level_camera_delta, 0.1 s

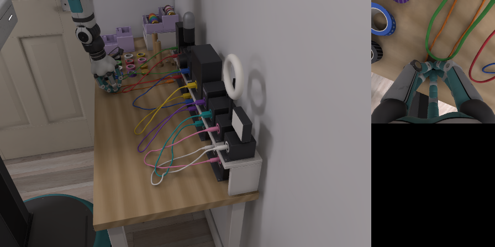R -313 666 1141, 20 98 5, -9 7 -99, 7, tips 0 -13 147, 12 -4 147, 8 10 147, -5 8 146, -9 -4 146. Base. Camera 682, -1 60 80, 100 2 0

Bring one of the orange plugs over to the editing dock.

R480503488500500500500t500501499i498501499m499499499r498501502l499501501 B500500500
